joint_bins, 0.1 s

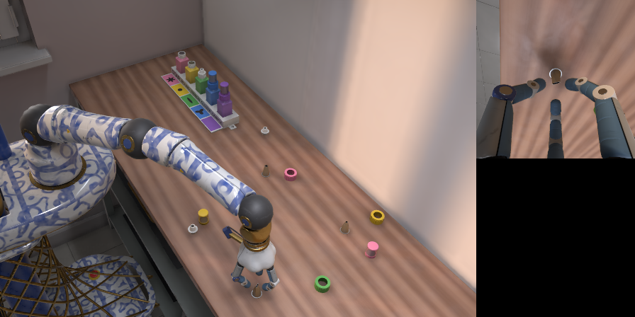R joints 57 70 -22 36 22 74 -57, 364 -587 67, 3 -3 -100, 97 -22 4, 34, tips 0 -25 147, 22 13 147, -22 13 147. Torso joints 576. Base. Camera -38 -1131 1110, 39 62 -69, 85 -53 1

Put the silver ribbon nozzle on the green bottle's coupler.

128 130 129 130 128 124 128 61 128 128 128 128 128 128 128 128 128 128 128 128 128
